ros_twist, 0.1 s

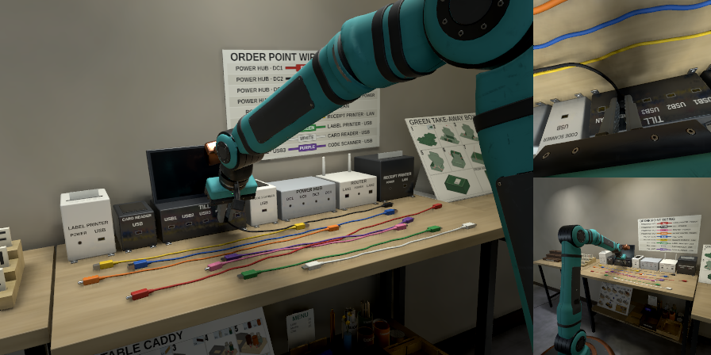R 854 195 51, 57 6 -82, -11 99 0, 12. Camera -98 413 330, 93 -32 -19, -34 -94 -5

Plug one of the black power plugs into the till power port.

twist: {linear: {x: -0.002, y: 0.001, z: 0.000}, angular: {x: 0.00, y: 0.00, z: 0.00}}
gripper: {position: 0.000}
